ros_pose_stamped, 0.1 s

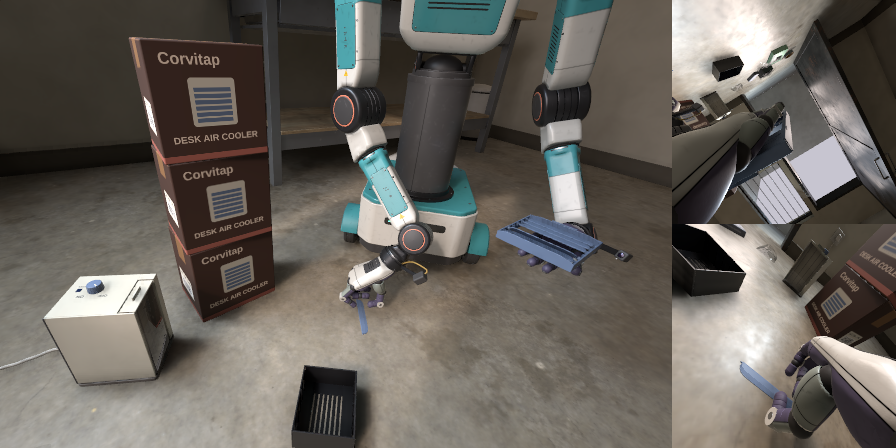R 331 -97 21, 0 -2 -100, 33 -94 1, 10, tips 18 27 103, 18 68 105, 6 36 87, -9 31 78, -19 32 71. L 358 254 337, 47 -20 86, -62 62 48, 26, tips 56 -104 74, 27 -141 91, 5 -150 97, -18 -142 93, -40 -121 80. Camera 919 -44 575, -85 -19 -49, -24 97 5
right_pose: {position: {x: 0.3307, y: -0.0969, z: 0.0209}, orientation: {x: 0.986, y: 0.168, z: -0.002, w: 0.008}}
right_gripper: {position: 0.0103}
right_thumb: {thumb_x: 0.0176, thumb_y: 0.0270, thumb_z: 0.1034}
right_index: {index_x: 0.0176, index_y: 0.0684, index_z: 0.1048}
right_middle: {middle_x: 0.0064, middle_y: 0.0362, middle_z: 0.0867}
right_ring: {ring_x: -0.0085, ring_y: 0.0312, ring_z: 0.0782}
right_little: {little_x: -0.0185, little_y: 0.0325, little_z: 0.0705}
left_pose: {position: {x: 0.3578, y: 0.2539, z: 0.3375}, orientation: {x: 0.195, y: 0.179, z: 0.390, w: 0.882}}
left_gripper: {position: 0.0262}
left_thumb: {thumb_x: 0.0557, thumb_y: -0.1041, thumb_z: 0.0741}
left_index: {index_x: 0.0268, index_y: -0.1411, index_z: 0.0913}
left_middle: {middle_x: 0.0047, middle_y: -0.1496, middle_z: 0.0970}
left_ring: {ring_x: -0.0178, ring_y: -0.1416, ring_z: 0.0928}
left_little: {little_x: -0.0401, little_y: -0.1213, little_z: 0.0798}

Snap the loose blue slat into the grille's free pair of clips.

right_pose: {position: {x: 0.3336, y: -0.0939, z: 0.0052}, orientation: {x: 0.987, y: 0.158, z: 0.001, w: 0.011}}
right_gripper: {position: 0.0115}
right_thumb: {thumb_x: 0.0176, thumb_y: 0.0262, thumb_z: 0.1036}
right_index: {index_x: 0.0173, index_y: 0.0691, index_z: 0.1051}
right_middle: {middle_x: 0.0063, middle_y: 0.0358, middle_z: 0.0862}
right_ring: {ring_x: -0.0086, ring_y: 0.0310, ring_z: 0.0779}
right_little: {little_x: -0.0181, little_y: 0.0329, little_z: 0.0711}
left_gripper: {position: 0.0264}
left_thumb: {thumb_x: 0.0556, thumb_y: -0.1043, thumb_z: 0.0740}
left_index: {index_x: 0.0267, index_y: -0.1408, index_z: 0.0918}
left_middle: {middle_x: 0.0049, middle_y: -0.1493, middle_z: 0.0969}
left_ring: {ring_x: -0.0175, ring_y: -0.1411, ring_z: 0.0928}
left_little: {little_x: -0.0401, little_y: -0.1212, little_z: 0.0798}
